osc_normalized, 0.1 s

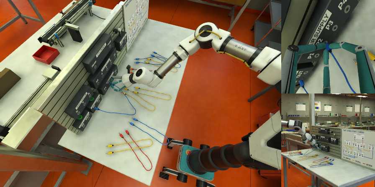R 812 -208 89, 74 0 -67, -67 0 -74, 10, tips 0 -14 199, 9 4 196, -10 -1 195. Base. Camera 480 235 899, 14 -47 -87, -95 -31 2

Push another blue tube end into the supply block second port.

[0.003, 0.000, -0.005, 0.000, 0.000, 0.000, 0.89, 0.000, 0.000, 0.000, 0.000, 0.000, 0.000, 0.000, 0.000, 0.000, 0.000, 0.000, 0.000]
